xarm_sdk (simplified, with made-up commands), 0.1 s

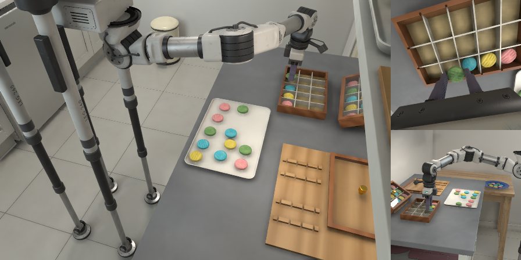R 761 311 59, 0 0 -100, 0 -100 0, 40. Base. Camera 738 -783 758, -24 68 -69, 95 31 -2
arm.set_servo_cartesian([760.7, 311.0, 58.6, 180.0, 0.2, 0.2])
arm.set_gripper_position(310)
base.move(0.0, 0.0, 0.0)

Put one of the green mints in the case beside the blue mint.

arm.set_servo_cartesian([765.4, 322.0, 44.6, 180.2, -0.1, 0.2])
arm.set_gripper_position(287)
